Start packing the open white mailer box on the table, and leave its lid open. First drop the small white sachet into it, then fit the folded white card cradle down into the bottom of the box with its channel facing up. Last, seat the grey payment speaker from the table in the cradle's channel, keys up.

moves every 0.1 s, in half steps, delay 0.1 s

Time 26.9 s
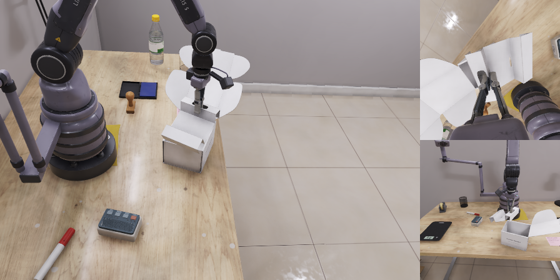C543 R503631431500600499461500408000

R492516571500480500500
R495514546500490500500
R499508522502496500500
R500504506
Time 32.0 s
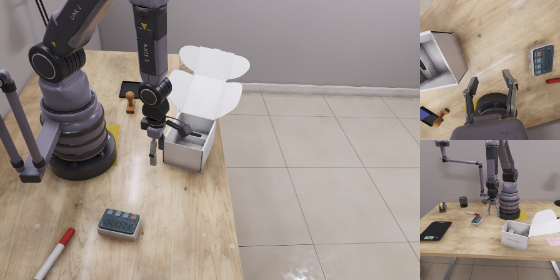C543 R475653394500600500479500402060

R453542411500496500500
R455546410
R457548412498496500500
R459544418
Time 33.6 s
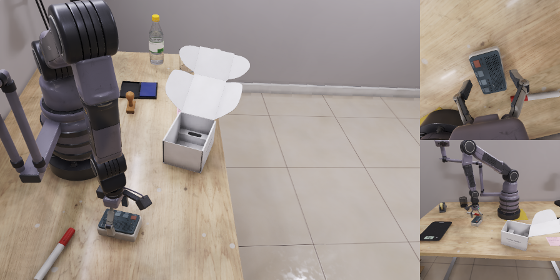C543 R458675362500600500482500402075

R500506500
hold
hold
R500498500500500500468
hold
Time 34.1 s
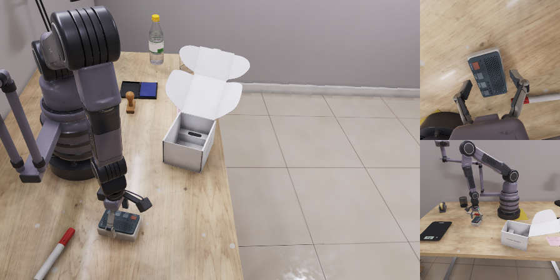C543 R458676362500600500482500402075

hold
hold
hold
hold
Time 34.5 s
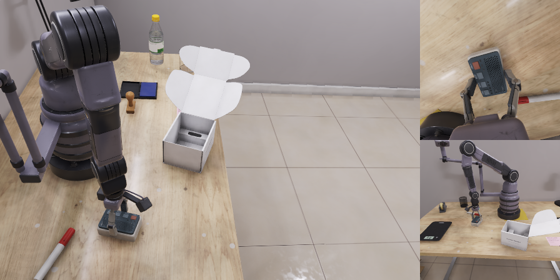C543 R458675362500600500482500402055

hold
hold
hold
hold
R504482506
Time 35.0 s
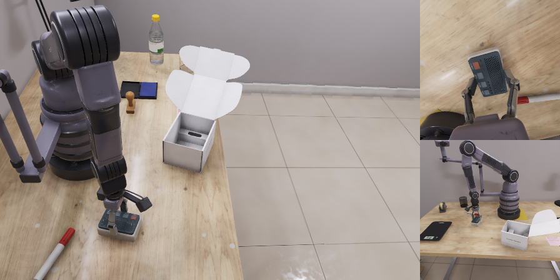C543 R458675362500600500482500402055

R509464514
R522448533
R533436552
R540436566
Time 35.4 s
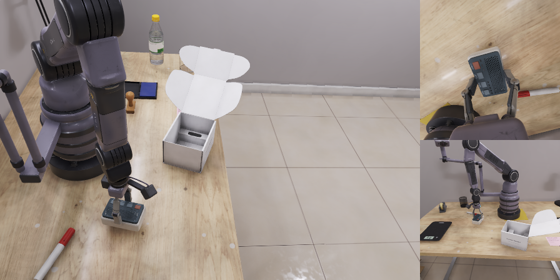C543 R463665369500600500482500402055

R542442572
R544448576
R545452580
R547458581
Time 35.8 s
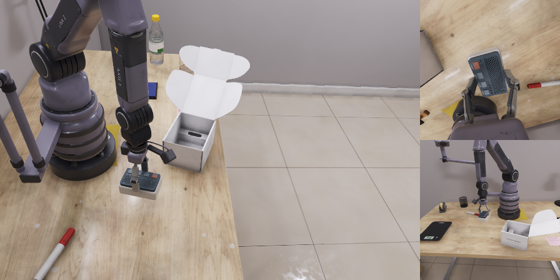C543 R472654385500600500482500402055

R547462583
R549468585
R549474587500504500500
R547480589502506500500
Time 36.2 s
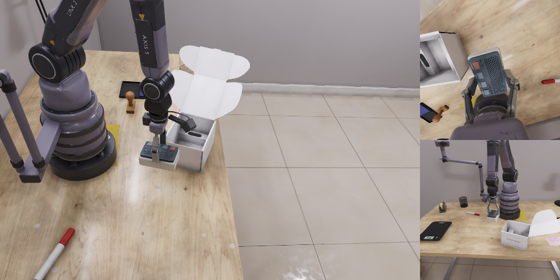C543 R482647404500600500481500402055

R547484591502506500500
R549490591500506500500
R549494591500508500500
R547500587
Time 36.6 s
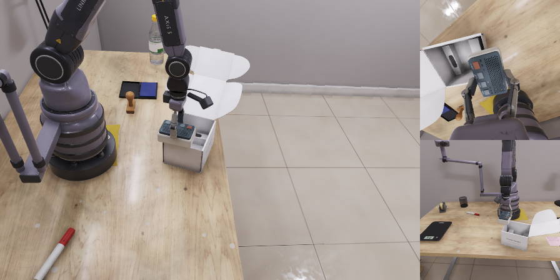C543 R492644424500600500476500403055

R543506582500504500500
R534508564500504500500
R522506541
R513504519
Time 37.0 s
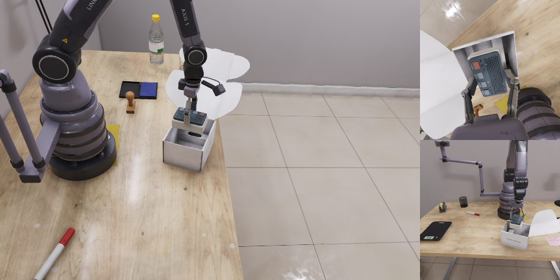C543 R499645438500600500474500403055

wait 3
R500498500
hold
hold
R500522500
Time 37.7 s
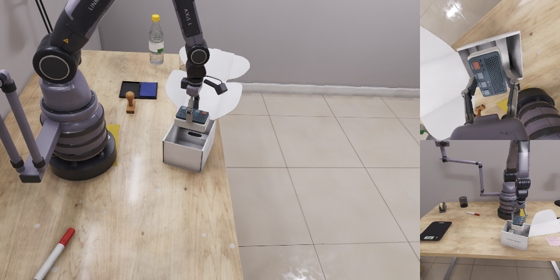C543 R499646439500600500474500403055

R500546500500502500500
R500568500
R502576500
R500566500
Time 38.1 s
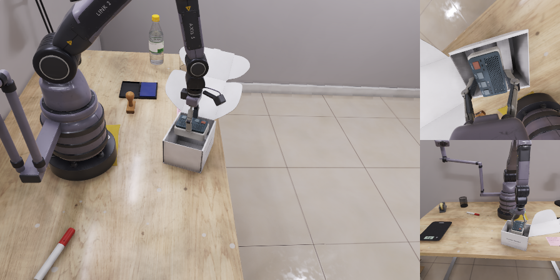C543 R500659439500600500473500404055

R500548500
R500536500
R500526500
R500514500
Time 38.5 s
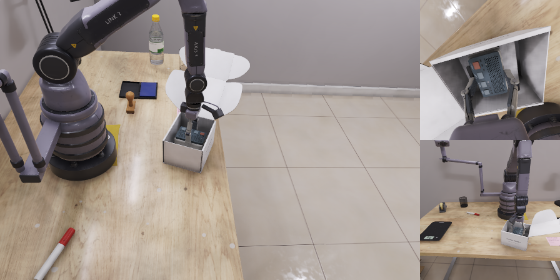C543 R499668439500600500473500404055

hold
hold
hold
R500512500
R500524500
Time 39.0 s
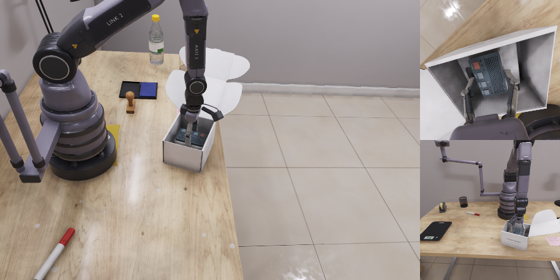C543 R500670439500600500473500404055

R500528500
R500524500
R500514500
hold
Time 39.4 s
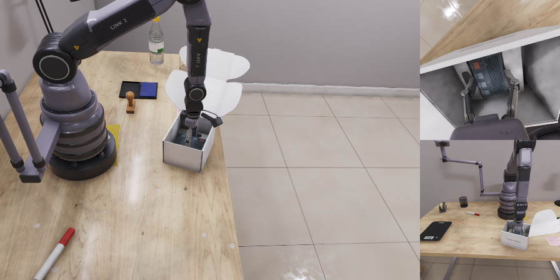C543 R499675439500600500473500404055

hold
R500504500500500500514
hold
hold
